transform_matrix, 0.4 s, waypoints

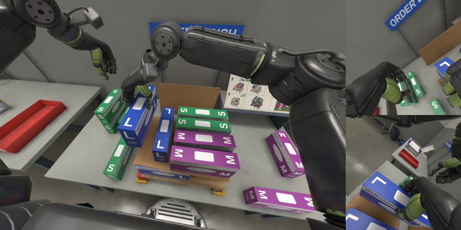R 384 171 384, 1 0 -100, 0 100 0, 46, tips 15 15 125, 21 76 125, 4 77 125, -12 77 122, -27 88 110. L 471 304 448, -1 0 -100, -100 1 1, 30, tips 15 -24 124, 21 -69 125, 4 -69 126, -13 -70 122, -27 -72 109. Base. Camera 102 14 656, 67 9 -73, 14 -99 0
right matrix: -1.000 -0.001 0.005 0.384 -0.001 1.000 0.003 0.171 -0.005 0.003 -1.000 0.384; gripper: 0.046; thumb: 0.015 0.015 0.125; index: 0.021 0.076 0.125; middle: 0.004 0.077 0.125; ring: -0.012 0.077 0.122; little: -0.027 0.088 0.110
left matrix: -0.006 -1.000 -0.006 0.471 -1.000 0.006 0.001 0.304 -0.001 0.006 -1.000 0.448; gripper: 0.030; thumb: 0.015 -0.024 0.124; index: 0.021 -0.069 0.125; middle: 0.004 -0.069 0.126; ring: -0.013 -0.070 0.122; little: -0.027 -0.072 0.109
base: 0.000 0.000 0.000

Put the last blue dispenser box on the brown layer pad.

right matrix: -1.000 -0.014 0.012 0.382 -0.014 1.000 0.004 0.167 -0.012 0.003 -1.000 0.318; gripper: 0.031; thumb: 0.016 0.050 0.114; index: 0.021 0.056 0.121; middle: 0.004 0.066 0.123; ring: -0.012 0.072 0.121; little: -0.027 0.089 0.110
left matrix: -0.006 -1.000 -0.006 0.471 -1.000 0.006 0.001 0.303 -0.001 0.006 -1.000 0.448; index: 0.022 -0.069 0.125; middle: 0.004 -0.069 0.125
